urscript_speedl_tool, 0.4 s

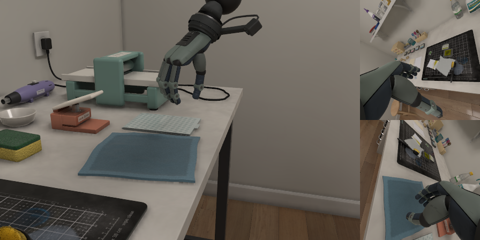R 13 159 615, 2 100 2, -82 3 -57, 33, tips 12 17 104, 18 62 105, 3 62 105, -11 62 102. L 27 -95 335, 0 100 0, 87 0 49, 81, tips 13 10 103, 18 -89 104, 3 -89 105, -11 -90 102. Camera 275, 0 32 95, 100 -1 0

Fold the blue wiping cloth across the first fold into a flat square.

speedl(in_tool([0.037, 0.000, 0.068, 0.00, 0.01, 0.66]), a=5) # right
rq_move(151) # right
set_thumb([0.000, 0.000, 0.000]) # right
set_index([0.000, 0.000, 0.000]) # right
set_middle([0.000, 0.000, 0.000]) # right
set_ring([0.000, 0.000, 0.000]) # right
speedl(in_tool([0.000, 0.000, 0.000, 0.00, 0.00, 0.00]), a=5) # left
rq_move(0) # left
set_thumb([0.000, 0.000, 0.000]) # left
set_index([0.000, 0.000, 0.000]) # left
set_middle([0.000, 0.000, 0.000]) # left
set_ring([0.000, 0.000, 0.000]) # left
